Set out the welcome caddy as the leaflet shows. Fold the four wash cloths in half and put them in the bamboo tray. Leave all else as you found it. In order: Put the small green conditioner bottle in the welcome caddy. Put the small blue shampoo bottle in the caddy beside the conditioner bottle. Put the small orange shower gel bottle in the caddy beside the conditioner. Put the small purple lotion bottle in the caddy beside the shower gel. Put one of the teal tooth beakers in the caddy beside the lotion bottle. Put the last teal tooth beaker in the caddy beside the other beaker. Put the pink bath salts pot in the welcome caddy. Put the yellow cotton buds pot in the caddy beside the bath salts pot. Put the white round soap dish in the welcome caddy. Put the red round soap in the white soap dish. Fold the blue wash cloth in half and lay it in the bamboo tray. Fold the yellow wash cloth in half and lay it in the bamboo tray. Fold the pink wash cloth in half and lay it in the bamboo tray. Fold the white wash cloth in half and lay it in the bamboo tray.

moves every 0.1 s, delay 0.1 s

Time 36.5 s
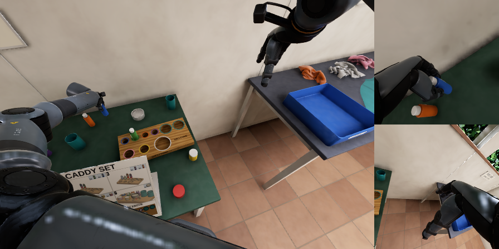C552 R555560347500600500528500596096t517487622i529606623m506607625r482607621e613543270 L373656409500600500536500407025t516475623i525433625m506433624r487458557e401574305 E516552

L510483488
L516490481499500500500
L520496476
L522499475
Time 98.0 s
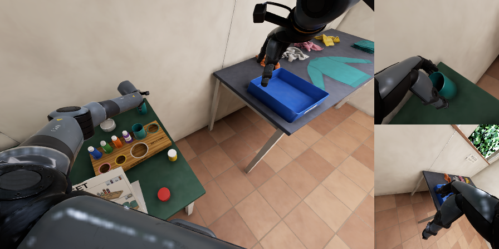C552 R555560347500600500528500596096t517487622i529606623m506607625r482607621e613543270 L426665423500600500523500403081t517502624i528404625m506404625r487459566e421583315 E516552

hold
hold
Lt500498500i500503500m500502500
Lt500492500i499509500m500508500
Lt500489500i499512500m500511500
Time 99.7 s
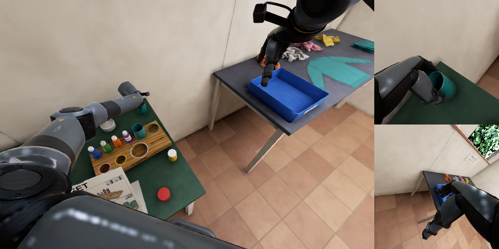C552 R555560347500600500528500596096t517487622i529606623m506607625r482607621e613543270 L426665423500600500523500403053t517489624i527419625m506420625r487459561e422583315 E516552

L500499500
L500495500r500499498
L500490500
L500484500
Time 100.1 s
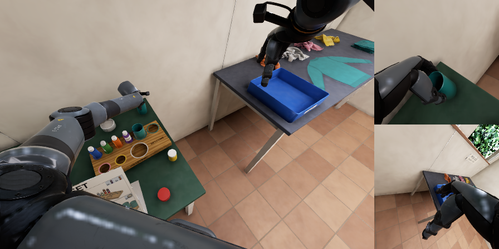C552 R555560347500600500528500596096t517487622i529606623m506607625r482607621e613543270 L425664423500600500523500403053t517489624i527419625m506420625r487459558e421583315 E516552

L500479499r500499499
L500475498e483484500
L501474497
L505477492499498500500
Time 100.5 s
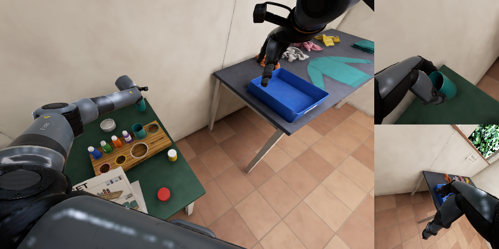C552 R555560347500600500528500596096t517487622i529606623m506607625r482607621e613543270 L426655423500600500523500403053t517489624i527419625m506420625r487458557e415578314 E516552

L509482486499497500500
L513490479500496500500
L516496473500495499500
L517499470500494499500
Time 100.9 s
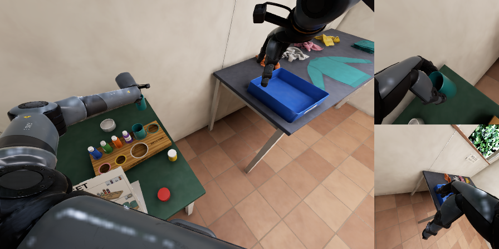C552 R555560347500600499528500596096t517487622i529606623m506607625r482607621e613543270 L430649416500600500528500404053t517489624i527419625m506420625r486458557e407574311 E516552

L517499470500494500500
L518499470499494500500
L518499471499494500500
L518499471499494500500
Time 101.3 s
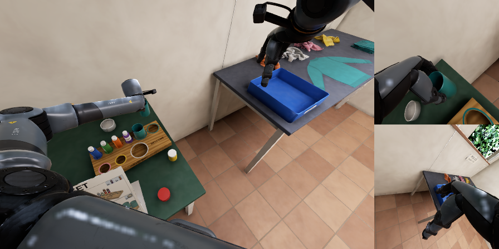C552 R555560347500600500528500596096t517487622i529606623m506607625r482607621e613543270 L438649401500600500538500407053t517489624i527419625m506420625r486458557e400573305 E516552

L517499470499495500500
L517499471500495500500e494498495
L517500471500494500500
L515503476499495500500
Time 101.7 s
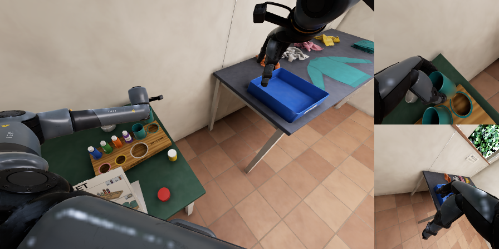C552 R555560347500600500528500596096t517487622i529606623m506607625r482607621e613543270 L446648389500600501546500411053t517489624i527419625m506420625r486458557e397573302 E516552

L512507481499496500500
L508511487
L504513492500499500500
L501513497
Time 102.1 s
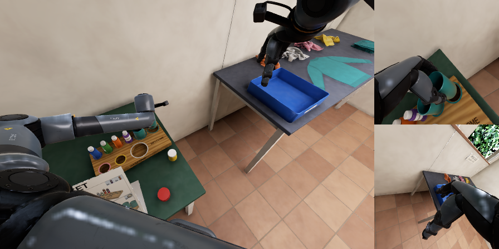C552 R555560347500600500528500596096t517487622i529606623m506607625r482607621e613542270 L449652383500600500549500413053t517489624i527419625m506420625r486458557e397575301 E516552

L500511499
L501506499
hold
hold
